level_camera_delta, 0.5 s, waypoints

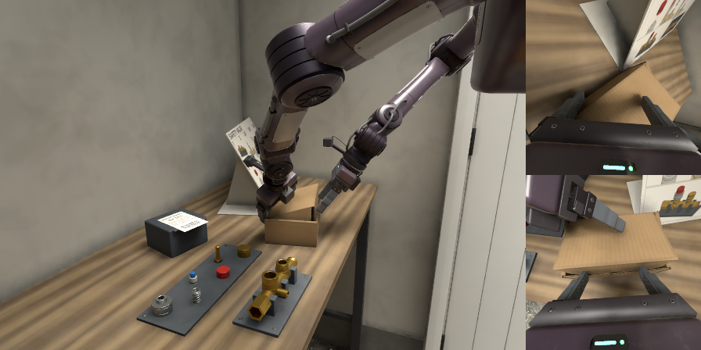R 159 345 918, -56 82 12, 20 0 98, 94. L 34 358 922, 4 78 63, 69 -47 54, 105. Base. Camera 1276, -1 28 96, 100 2 0

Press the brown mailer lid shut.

R541480491500500499500 L504519500499505503499 B500500500
